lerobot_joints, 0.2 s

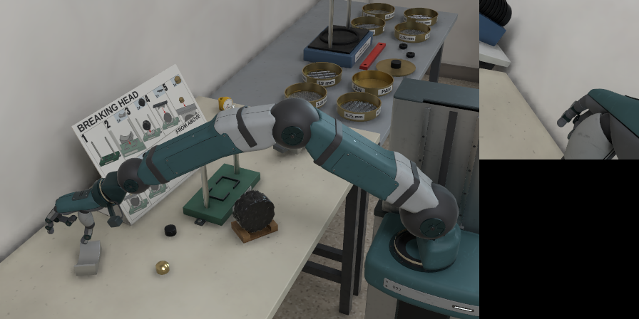R joints 70 47 71 5 0, 342 -730 142, 12 -32 -94, 32 -88 34, 41, tips 15 9 124, 15 86 125, 7 43 74. Torso joints 546. Base. Camera 1068 115 1013, -73 -40 -56, -45 89 -5
{"j1.pos": 70.0, "j2.pos": 47.3, "j3.pos": 70.7, "j4.pos": 5.2, "j5.pos": 0.0, "grip.pos": 43, "thumb_x.pos": 15.2, "thumb_y.pos": 8.6, "thumb_z.pos": 124.2, "index_x.pos": 15.3, "index_y.pos": 85.5, "index_z.pos": 125.4, "middle_x.pos": 6.6, "middle_y.pos": 43.4, "middle_z.pos": 74.4, "t1.pos": 546.5, "forward.pos": 0.0, "left.pos": 0.0, "turn_left.pos": 0.0}

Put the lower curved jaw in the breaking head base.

{"j1.pos": 70.5, "j2.pos": 48.9, "j3.pos": 68.3, "j4.pos": 8.6, "j5.pos": -1.4, "grip.pos": 42, "thumb_x.pos": 15.1, "thumb_y.pos": 8.3, "thumb_z.pos": 124.2, "index_x.pos": 15.3, "index_y.pos": 84.8, "index_z.pos": 124.9, "middle_x.pos": 6.6, "middle_y.pos": 43.4, "middle_z.pos": 74.5, "t1.pos": 546.4, "forward.pos": 0.1, "left.pos": 0.0, "turn_left.pos": 0.0}
